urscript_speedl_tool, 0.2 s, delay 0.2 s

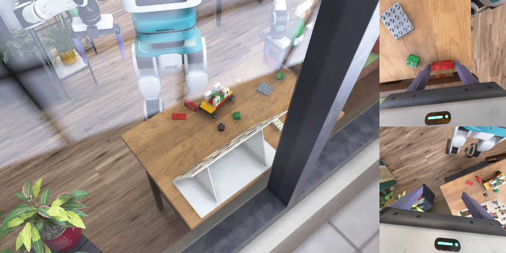R -355 843 945, 0 100 0, 100 0 9, 128. L 349 1197 1261, 0 100 0, -59 0 81, 78. Base. Camera 1215, -4 81 59, 100 5 0

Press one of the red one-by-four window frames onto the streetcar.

speedl(in_tool([0.000, 0.000, 0.000, 0.00, 0.00, 0.00]), a=5) # right
rq_move(0) # right
speedl(in_tool([0.000, 0.000, 0.000, 0.00, 0.00, 0.00]), a=5) # left
rq_move(149) # left
set_base([0.000, 0.000, 0.00])
